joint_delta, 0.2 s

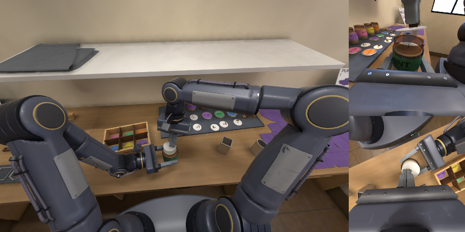R joints 4 24 51 101 -19 85 -105, 317 -39 194, -22 8 -97, 34 94 0, 0. L joints -10 37 -9 139 100 67 2, 318 -36 103, 15 -98 -14, -99 -15 1, 66. Torso joints 421. Base. Head -8 46. Camera 52 -10 635, 68 -9 -73, -13 -99 0

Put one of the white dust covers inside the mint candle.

R502501499507499492500501 L500499500500500501500490 B500500500 E501500
